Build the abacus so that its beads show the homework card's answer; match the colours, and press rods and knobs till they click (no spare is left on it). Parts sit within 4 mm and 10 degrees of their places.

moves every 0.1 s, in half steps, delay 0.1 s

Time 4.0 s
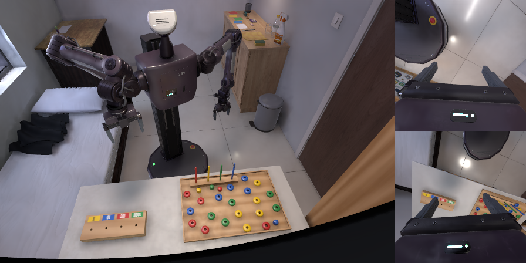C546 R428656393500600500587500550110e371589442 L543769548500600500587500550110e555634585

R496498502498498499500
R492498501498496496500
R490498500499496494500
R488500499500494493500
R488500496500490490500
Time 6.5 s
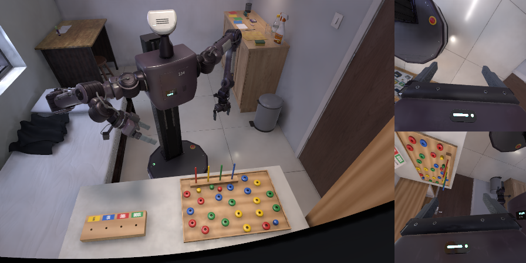C546 R456659400569570517450529582110e351642428 L543769548500600500587500550110e554634585

R573480546457440481500e539506447 Le504498495
R571482549457440484500e542492449
R569486552456440486500e547486448
R565496550461448492500e552476449
R560506546467456498500e557466452
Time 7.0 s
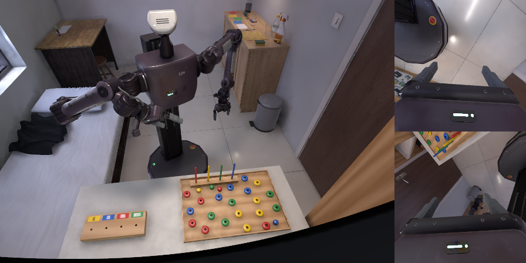C546 R473656412567569528426559532110e360641416 L543769548500600500587500550110e555633585

R555516540469464505500e560456457
R548524532470470511500e560446465
R541528525471474513500e562438473
R532530518472476514500e559436483
R523532509471480516500e555434493
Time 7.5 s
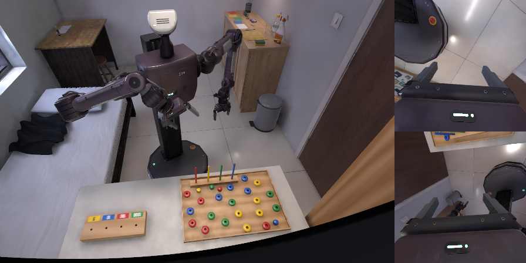C546 R488663421549583524417553486110e381624404 L543769548500600500587500550110e555633585

R514532498468482517500e550432502
R507530490467484518500e549432508
R500528483468488517500e544434517
R495524476471492516500e536438521
R491518471471492516500e535444523
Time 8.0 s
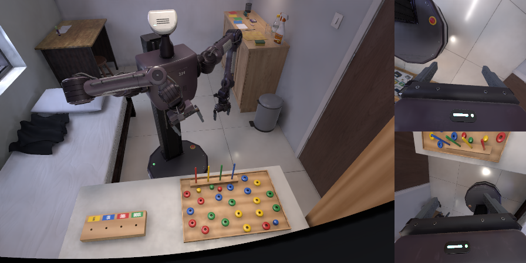C546 R491672418532595503413531462110e393606408 L543769548500600500587500550110e555633585

R489514467471494516500e533448526
R485510467475496514500e528452530
R485504467478498514500e522458528
R483500468480498510500e521466525
R484498471483498510500e516472522
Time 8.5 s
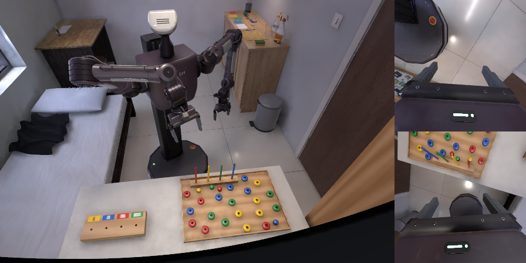C546 R488674408520596482412509453110e400594415 L543769548500600500587500550110e555633585

R486498475484500508500e515476521
R490498480488500506500e513482517
R489498487492500504500e506486512
R493496493
hold
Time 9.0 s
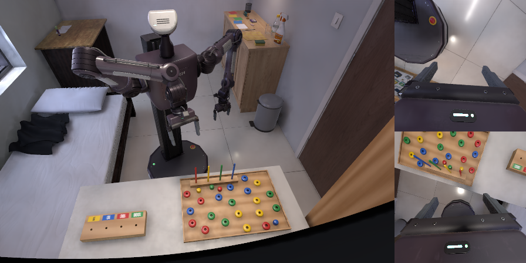C546 R485674403515595473412500452110e402590419 L543769548500600500587500550110e555633585

hold
hold
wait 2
R493500503
hold
hold
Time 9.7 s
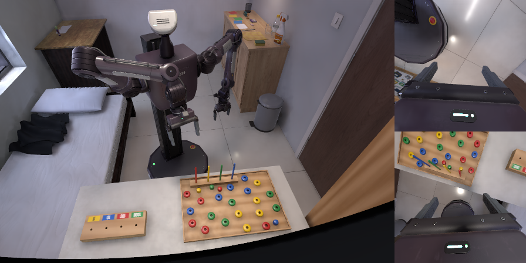C546 R485674403515595473412500452110e402589419 L543769548500600500587500550110e555633585

hold
hold
B503505496
R497498500 B508513488
B514524478
R507500500499500502500 B520533470
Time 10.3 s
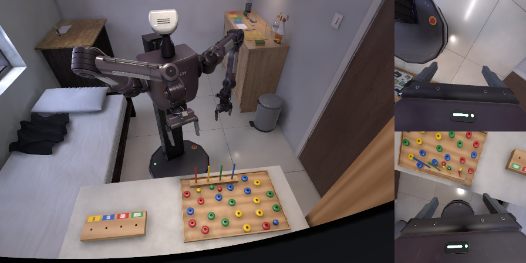C546 R486673403515595473411501455110e403589420 L547769546500600500588500548110e559633583

B526541463
B530547457
R500500500 B532551453
B534552451
B534553450
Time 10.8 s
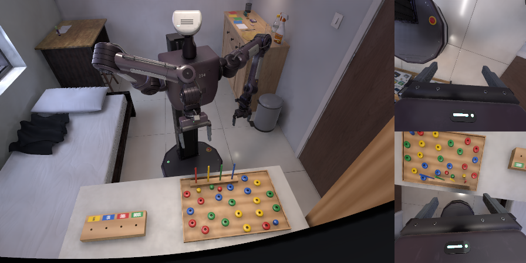C546 R500674396509595470404500471110e422589427 L585770526500600500595500531110e605634559

B533552452
B531548455
B527543460
B522536466
B517528474
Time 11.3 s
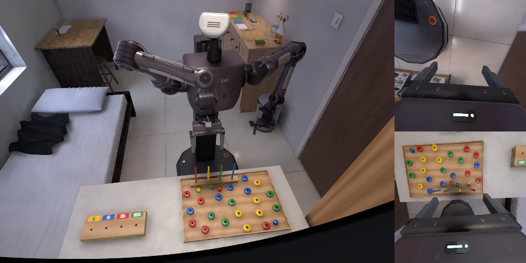C546 R510674387504595469401500487110e437589432 L616770501499600500599501515110e640633532

B511518483
B505508493
hold
hold
hold
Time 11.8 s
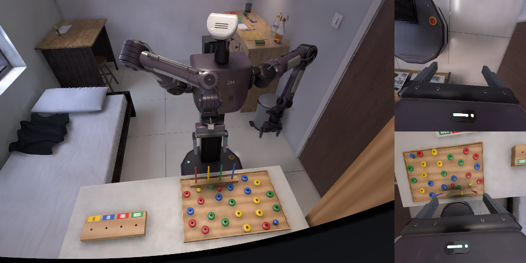C546 R511673386503595469400500490110e440589432 L620769497500600500599500513110e646633526

hold
hold
hold
hold
hold
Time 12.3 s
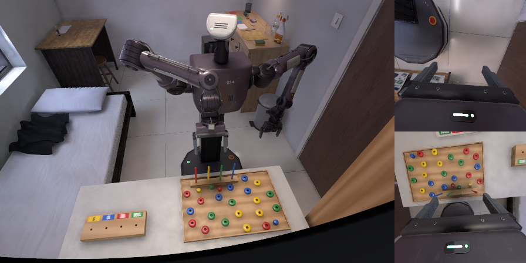C546 R512674385503595469400500490110e441589432 L621770496500600500599500512110e646633526

hold
R498522499496500499460
R497546498491500499460
R495556496491500499460
R494556495491500499500
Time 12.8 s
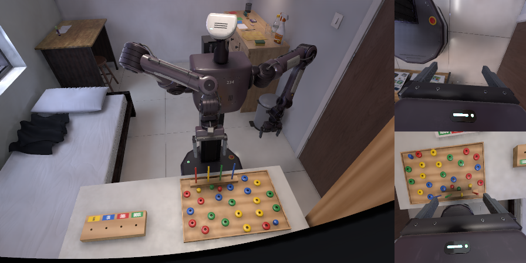C546 R511682385503594465400500490109e441592428 L621769496500600500599500513110e646633526

R494558495488500499500
R496558495488500499460e515514476
R497558498491500499460e518514476
R497558500494500498464e517518473
R497558500e513530465
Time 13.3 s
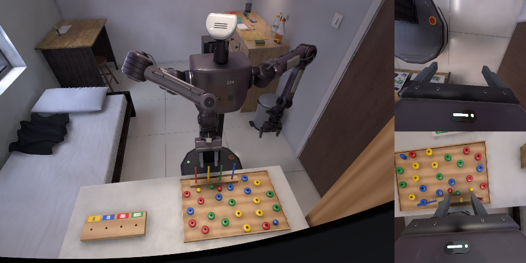C546 R511698383504590457400500490037e445597421 L621769497500600500599500512110e646633526

R497554500498500499500e504546461
R497542500e502540470
R497528500
R498514503
hold
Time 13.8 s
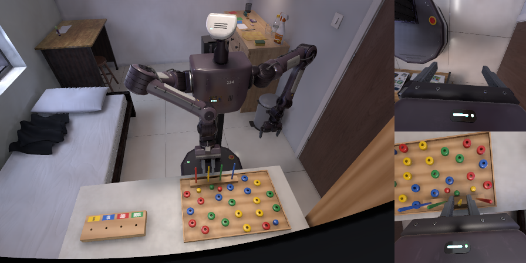C546 R510709383504590457400500490030e446604415 L621769496500600500599500512110e646633526

hold
hold
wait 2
R498498499
hold
hold
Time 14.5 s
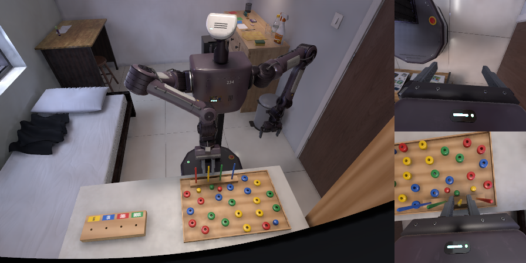C546 R510709383504590457400500490030e446604415 L621769497500600500599500513110e646633526

hold
R499498502500500500470
hold
hold
hold
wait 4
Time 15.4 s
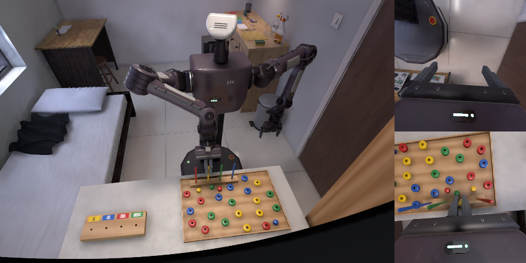C546 R511709383504590457400500490007e446604415 L621769496500600500599500512110e646633526

R498492503
R498476503
R497462500
R497454500
R498446499
R498440496
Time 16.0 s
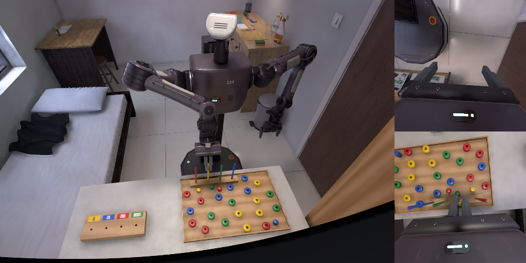C546 R510700383505590457400500490007e443600419 L621769497500600500599500512110e646633526

R500448483
R501470464e503490507
R489488447
R468500435
R441504438
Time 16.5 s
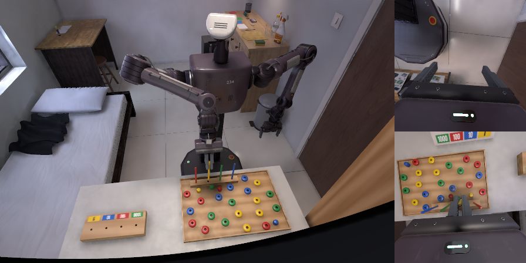C546 R509691373504590457400500490007e440600422 L621770496500600500599500513110e646633526

R416500452
R403498464e416556523
R397498468e412572526
R395500468e423570531
R397500468
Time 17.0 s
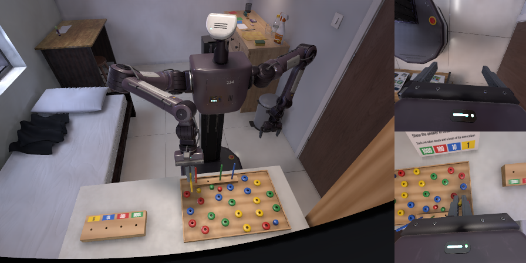C546 R488691361505590457400501490007e422611427 L620769497500600500599500512110e646633526

R399500469
R398498471
R399498469e464542533
R397498468
R399500469
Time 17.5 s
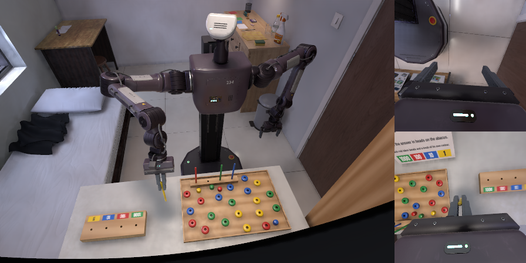C546 R457691351505590457400501490007e407626439 L620769497500600500599500513110e646633526

R398498471
R399498472
R399498469499502502500
R399498469
R401498470
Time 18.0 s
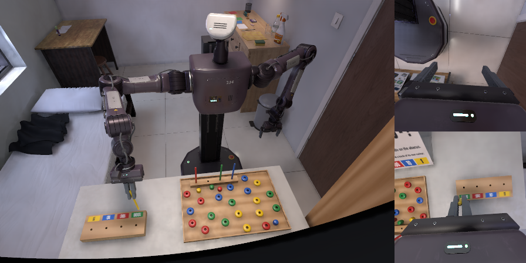C546 R432692343504590457400500491007e404630442 L620769496500600500599500512110e646633526

R401498470
R399498469
R399496469
R399498469
R407502472
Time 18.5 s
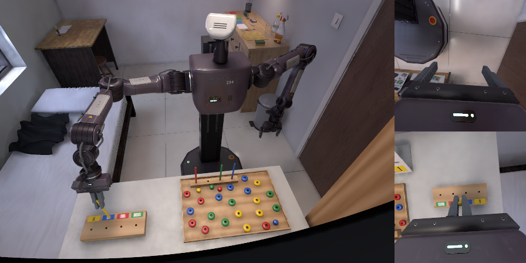C546 R401691333504590457400500491007e408629435 L620769496500600500599500512110e646633526

R420510477
R446514483
R475516494
R493514500
R499510502
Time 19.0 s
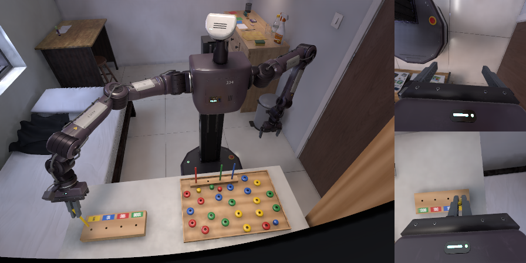C546 R385695327504590457400500491007e414630426 L620769496500600500599500512110e646633526

R500508503
R502508504
R503506502
hold
R500498503
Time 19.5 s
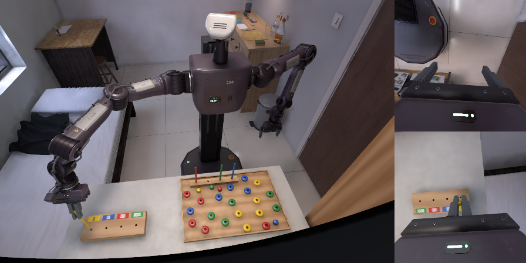C546 R385698327504590457400500491007e413631427 L620769496500600500599500513110e646633526

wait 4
R502496504
hold
R503498502
hold
hold
R501508496
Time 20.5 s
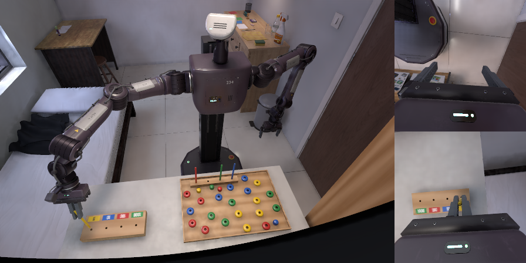C546 R386698328504590457400500491007e413631427 L620769496500600500599500512110e646633526

R501516491
R501518491
R501516496
R502514501
R500510503
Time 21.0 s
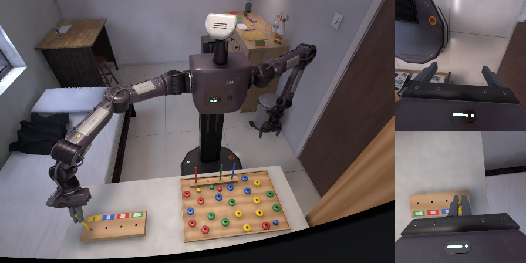C546 R386702325504590457400500491007e415633424 L620769496500600500599500512110e646633526

R500512503
hold
hold
R499502502
R499492502
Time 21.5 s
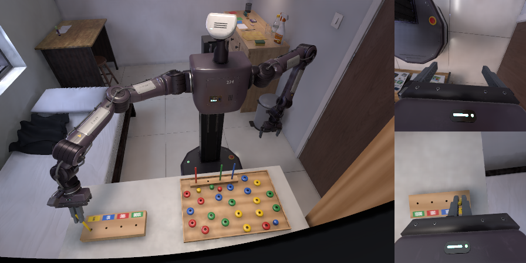C546 R386702326503590456400499491007e415633424 L621770497500600500599500512110e646634526

R499484504
R500476507
R501478513
R501484516
hold
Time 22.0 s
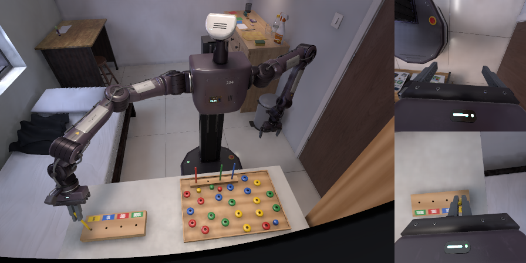C546 R385698327504590457400500491007e414631427 L620769496500600500599500512110e646633526

hold
hold
hold
hold
R503506500
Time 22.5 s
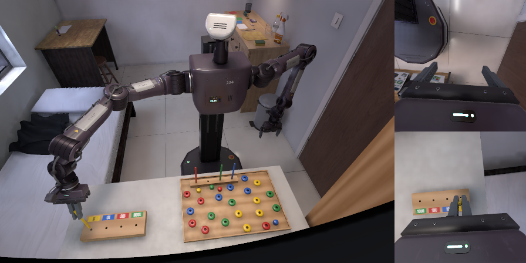C546 R385698327504590457400500491007e413631427 L620769496500600500599500513110e646633526

R502514494
R502516494
R502514497
R502510501
R502508501
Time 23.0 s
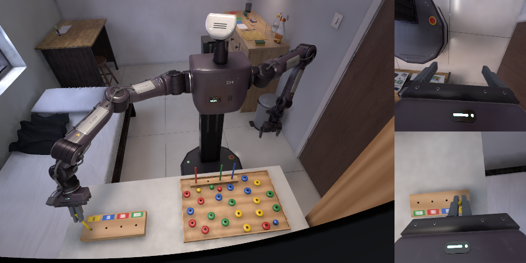C546 R386702326504590457400500491007e414633425 L620769496500600500599500512110e646633526

R502506501
R502506501
hold
hold
R500496503
R500486503
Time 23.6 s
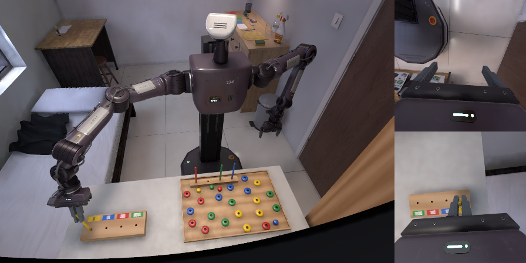C546 R386702326503590457400499491007e414633425 L620769497500600500599500512110e646634526

R500478503
R501476508
R501480513
R501484513
R500492510
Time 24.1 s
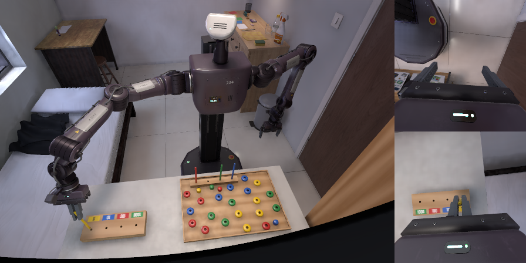C546 R386698327504590457400500491007e413631427 L620769496500600500599500512110e646633526

hold
hold
hold
hold
R502508497
R501518491
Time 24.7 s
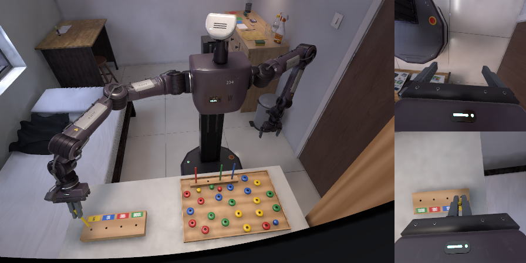C546 R385697328504590457400500491007e413631427 L620769496500600500599500513110e646633526

R501520491
R502516497
R502512501
R500510503
R500508503
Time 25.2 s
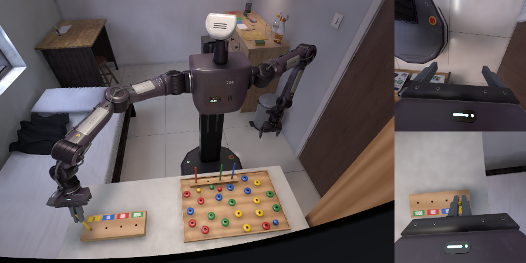C546 R386702326504590456400500491007e414633425 L620769496500600500599500512110e646633526

R500508503500500500500
hold
hold
R499498502
R499488502
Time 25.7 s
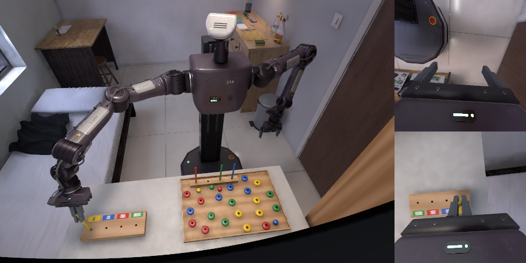C546 R386702326504590456400500491007e414633425 L620769497500600500599500512110e646634526

R500480503
R503476507
R501478513
R499484514
hold
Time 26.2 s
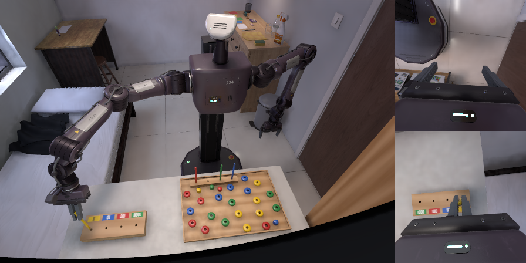C546 R386698327504590456400500491007e413632427 L620769496500600500599500512110e646633526

R501496506
hold
hold
R502498501
hold
hold
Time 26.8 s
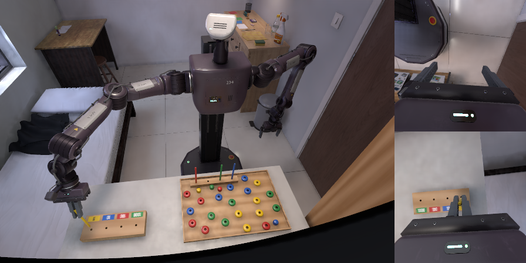C546 R386697328504590456400500491007e413631428 L620769496500600500599500512110e646633526

hold
R501508498
R502518494
R500518493
R501516496
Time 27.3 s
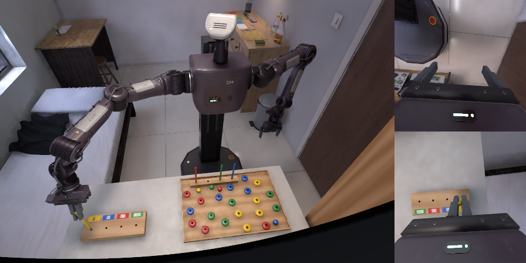C546 R386701327504590457400500491007e414633426 L620769496500600500599500513110e646633526

R502512501
R500510503
R500508503
hold
hold
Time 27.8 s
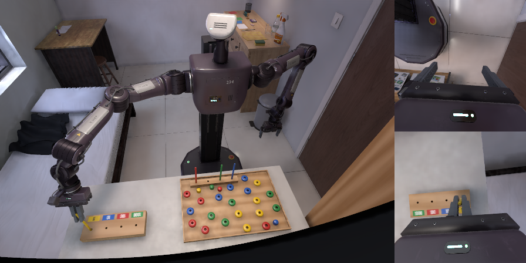C546 R386702326504590456400500491007e414634426 L620769497500600500599500513110e646633526

R499498502
R499488504
R499480504
R500476507
R502478511
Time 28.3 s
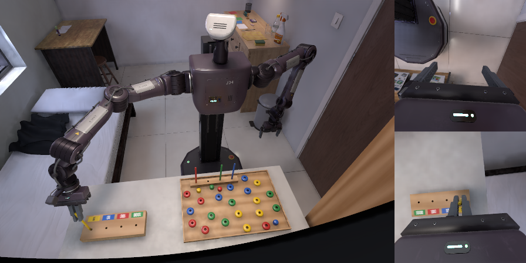C546 R385699327504590456400500491007e414632426 L620769496500600500599500512110e646633526

R502484514
R502492511
hold
hold
hold
